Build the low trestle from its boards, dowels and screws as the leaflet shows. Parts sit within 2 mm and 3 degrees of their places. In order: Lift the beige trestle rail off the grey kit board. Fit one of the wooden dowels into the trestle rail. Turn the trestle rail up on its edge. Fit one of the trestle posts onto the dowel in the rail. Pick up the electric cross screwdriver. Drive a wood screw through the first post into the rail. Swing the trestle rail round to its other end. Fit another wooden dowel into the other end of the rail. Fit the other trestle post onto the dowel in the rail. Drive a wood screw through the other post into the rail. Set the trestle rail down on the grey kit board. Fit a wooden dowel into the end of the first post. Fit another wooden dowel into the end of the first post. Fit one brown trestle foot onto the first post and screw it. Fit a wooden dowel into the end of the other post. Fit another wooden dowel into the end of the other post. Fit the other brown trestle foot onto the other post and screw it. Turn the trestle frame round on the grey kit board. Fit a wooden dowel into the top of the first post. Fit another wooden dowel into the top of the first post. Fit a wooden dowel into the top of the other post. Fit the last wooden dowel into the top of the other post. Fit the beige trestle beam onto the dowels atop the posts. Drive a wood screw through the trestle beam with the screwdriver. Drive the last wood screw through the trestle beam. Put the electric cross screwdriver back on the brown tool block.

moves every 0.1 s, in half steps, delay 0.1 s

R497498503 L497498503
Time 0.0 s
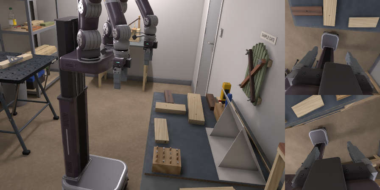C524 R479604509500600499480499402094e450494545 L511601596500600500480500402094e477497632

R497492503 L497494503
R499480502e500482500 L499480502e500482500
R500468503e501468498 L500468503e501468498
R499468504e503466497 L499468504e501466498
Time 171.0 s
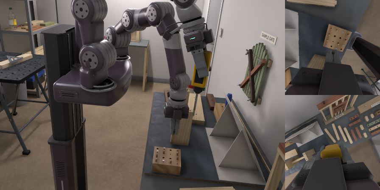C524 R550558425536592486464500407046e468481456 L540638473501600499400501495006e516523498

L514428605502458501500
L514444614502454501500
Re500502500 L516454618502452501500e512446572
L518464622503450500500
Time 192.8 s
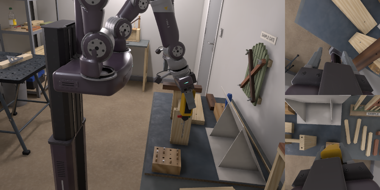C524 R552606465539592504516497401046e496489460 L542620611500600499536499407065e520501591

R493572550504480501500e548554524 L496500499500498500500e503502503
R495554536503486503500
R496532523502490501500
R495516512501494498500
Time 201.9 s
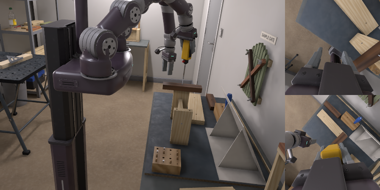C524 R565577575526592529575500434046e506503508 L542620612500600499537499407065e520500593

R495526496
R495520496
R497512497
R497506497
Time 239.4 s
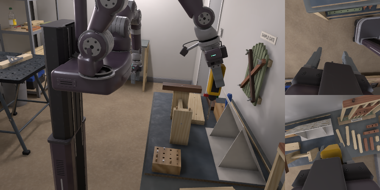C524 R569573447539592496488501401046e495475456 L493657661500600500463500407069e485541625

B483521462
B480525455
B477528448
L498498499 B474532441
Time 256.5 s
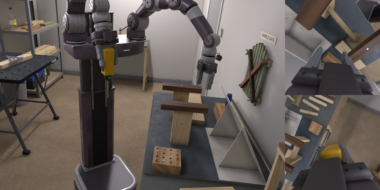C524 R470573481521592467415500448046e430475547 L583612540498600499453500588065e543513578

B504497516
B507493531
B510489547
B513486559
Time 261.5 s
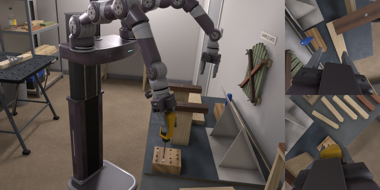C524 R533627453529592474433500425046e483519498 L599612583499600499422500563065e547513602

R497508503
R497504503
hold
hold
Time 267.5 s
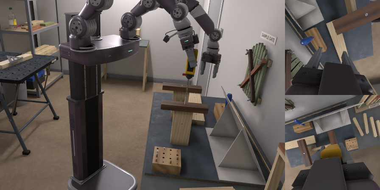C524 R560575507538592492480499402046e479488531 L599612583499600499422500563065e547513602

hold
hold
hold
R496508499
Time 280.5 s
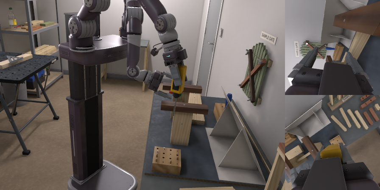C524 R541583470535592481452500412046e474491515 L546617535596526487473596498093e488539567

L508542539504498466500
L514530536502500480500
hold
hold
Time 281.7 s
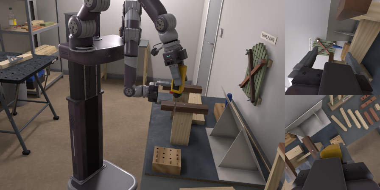C524 R542583470535592481452500412046e475491515 L547626541600500491500600500093e487561565

hold
R499500504 L500504503
R499512504e503516500 L500516503e502520504
R499528504e503532497 L500530503e502534504
R497542503e505542497 L499544504e502546501
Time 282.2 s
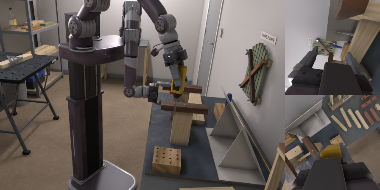C524 R542585470535592481452500412046e475492515 L547628541600500491500600500093e487562566

R499540502e504540498 L499542502e501544498
R497534503e501536498 L499534502e500538500
R499528504e500534500 L497530503e500532500
R499528504e503534500 L499532504e501536498
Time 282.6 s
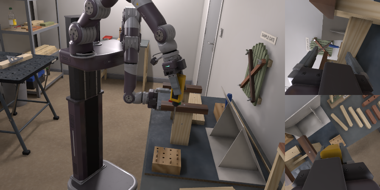C524 R542594470535592481452500412046e475501514 L547636541600500491500600500093e487571566

R499526504e501534498 L499530504e501534498
R499526504e500534500 L500530503e502532501
R499530504e500536500 L500532503e502534501
R499532504e501536498 L500534503e501536498
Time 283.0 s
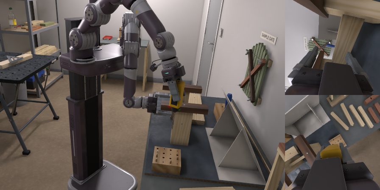C524 R542601470535592481452500412046e475507514 L547643541600500491500600500093e487578566

R499528502e501534498 L499530502e501534498
R499526502e500532500 L499530502e500532500
R499528504e500534500 L497530503e500532500
R499522504e499532502 L499524504e500526500
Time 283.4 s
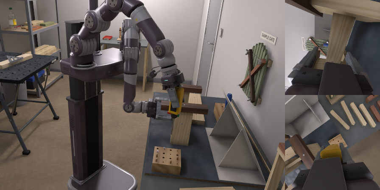C524 R542608470535592481452500412046e475515514 L547650541600500491500600500093e487585566

Re497520503 Le503514500
L500500503
hold
hold
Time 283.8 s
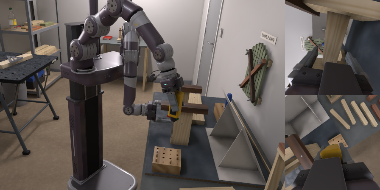C524 R542611470535592481452500412046e475519515 L547654541600500490500600500093e487588566

hold
L523500499
L543500493500502500500
L551500494
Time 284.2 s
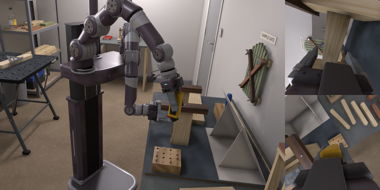C524 R542611470535592481452500412046e475519515 L550654540600500490500600500093e488588566

L546500496
L541500496
L537498498
L535498499
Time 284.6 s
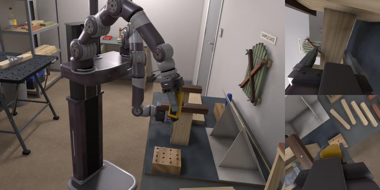C524 R542611470535592481452500412046e475519515 L560654539599500490500600500093e495589566

L535498499
L535500499
L533500499
L520498499
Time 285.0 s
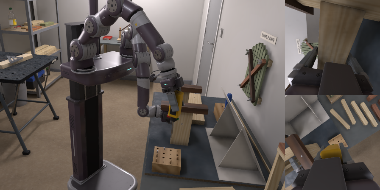C524 R542611470535592481452500412046e475519515 L568654538599500490500600500093e501590567

L507496501
hold
L497498503498500499460
L499500502498500499460
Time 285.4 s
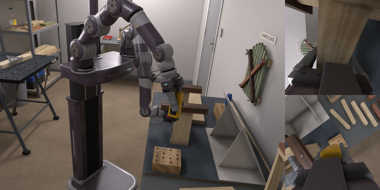C524 R542611470535592481452500412046e475519515 L570654538599500490500600500093e503590567

L499500502500500500460
L499502502502500501490
L499502502502500501490
L499502502502500501490
hold
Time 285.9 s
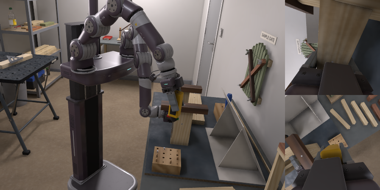C524 R542611470535592481452500412046e475519515 L570653538599499490501600500074e503590567

hold
hold
hold
R482496478500506500500 L499486502
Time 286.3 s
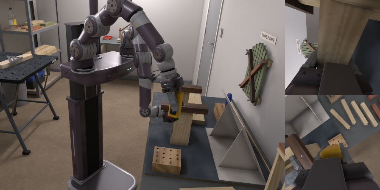C524 R542611470535592481452500412046e475519515 L570653538599499490501600500074e503590567

R463496454500512500500 L499466502499500502500
R446496437500518500500 L497432497490504499500
R433494431500520500500 L494410495479508500500
R426494430497522500500 L489404491465514501500
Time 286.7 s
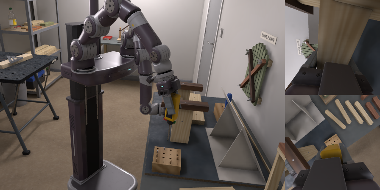C524 R536611462533592479445500416046e472519511 L570648538599500488500600497074e503584567

R426494432497522500500 L489416488455520503500
R435496443499520502500e486504482 L491434486451522505500e500458530
R446496455500516500500 L492450488454524507500
R469496475 L491460486454524510500
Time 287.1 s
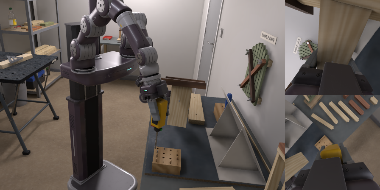C524 R522611447529592474433500425046e466519505 L567632535596496473494594466074e502570572

R487496494 L489466488457524513500
Re501504498 L489470488457526515500e512480508
L488476489459526517500e513484506
Re501504498 L486480488462526519500e517484502
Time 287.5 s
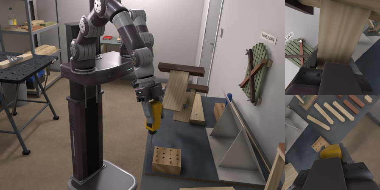C524 R518611443529592473431500428046e464519504 L565626531590492456476574437074e503566577

L486482488463528521500e516488506
L486484488463528524500e516492512
Re503502497 L486484488465528525500e520490507
Re501504498 L486488488468528528500e524488503
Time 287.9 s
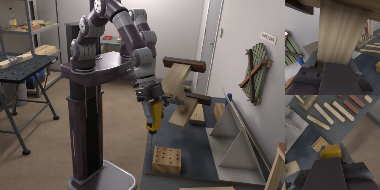C524 R518611443529592472431500428046e464519504 L563623528580489441451545425074e507564579

L486492488469528529500
L486492488471530530500
L485494490472530532500
L484496491475528534500
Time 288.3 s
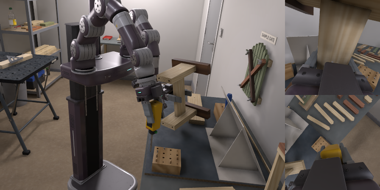C524 R518611443529592472431500428046e464519504 L560622525568488427428509431074e511563581

L484496491478528534500
L484498491480530535500
L485498490480530535500
L485502490481528537500
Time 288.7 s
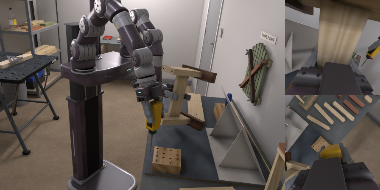C524 R518611443529592472431500428046e464519504 L557622522553490416417474451074e515562584

L484504491483528538500
L484504491487528539500
L484506491488528540500
L485508492490526542500
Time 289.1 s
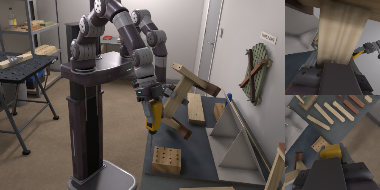C524 R518611443529592472431500428046e464519504 L553624519536491407423441476074e520563586

L485510492493526542500
L484512491496526541500
L484516491497526543500
L484522494500524545500
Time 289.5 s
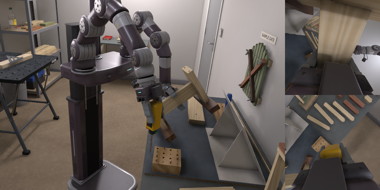C524 R518611443529592472431500428046e464519504 L550627517518494402446416495074e525566587

L486526495503524545500
L484532494504522544500
L487540494505520539500
L487552497506516532500
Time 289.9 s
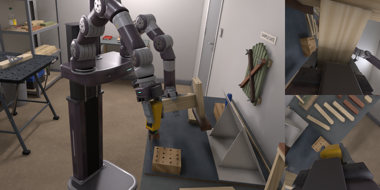C524 R518611443529592472431500428046e464519504 L547634515500497400480402503074e530571586

L490556499506512524500
L496538502505504512500
hold
hold
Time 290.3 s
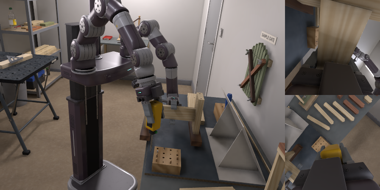C524 R518611443529592472431500428046e464519504 L545645514490499400501400501074e533581585

hold
hold
hold
L499504502
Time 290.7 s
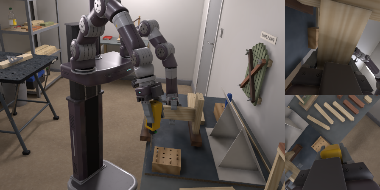C524 R518611443529592472431500428046e464519504 L545645514491500400500400500074e533580585

L499512502
L497518503
L499516504
L499516504
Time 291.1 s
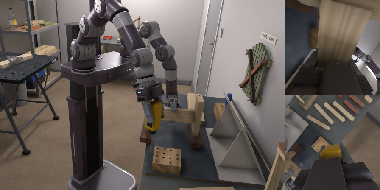C524 R518611443529592472431500428046e464519504 L545648513491500400500400500074e533583585

L500514503
L497508503
L496502505
hold
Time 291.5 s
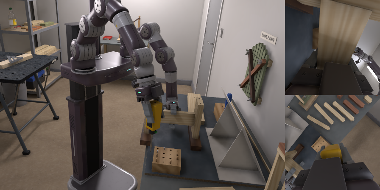C524 R518611443529592472431500428046e464519504 L545651513491501400500400499074e533586585

hold
L496498505
L496500505498500499520
L498498506
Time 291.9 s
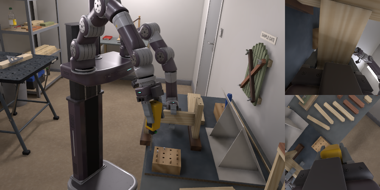C524 R518611443529592472431500428046e464519504 L545651513491501400500400499074e533586585

hold
hold
L499500502
hold
